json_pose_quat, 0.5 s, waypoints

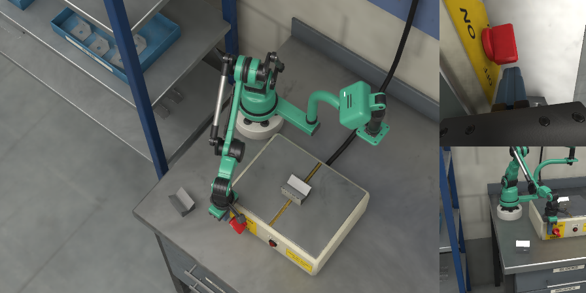R 314 131 70, 0 0 -100, 100 0 0, 0. Camera 815 643 1828, -33 -33 -89, -63 78 -6
{"arm": {"position": [0.314, 0.131, 0.070], "rotation": [0.001, 0.708, 0.706, 0.000], "gripper": 0.000}}

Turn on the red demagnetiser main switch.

{"arm": {"position": [0.314, 0.148, 0.074]}}
